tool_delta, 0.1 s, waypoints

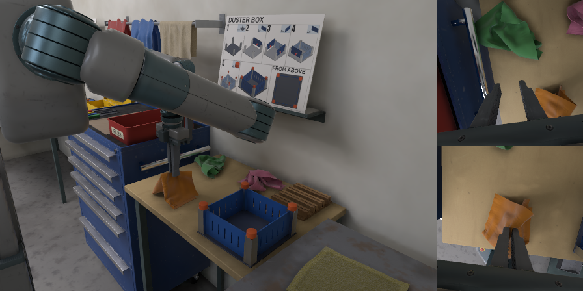R -150 478 998, 0 100 0, 67 0 -74, 6. L -130 416 1198, 0 100 0, 67 0 -74, 38. Base. Camera 1428, 0 36 93, 100 -1 0

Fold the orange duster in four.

R508521460499499499499 L499500500500500499500 B500500500
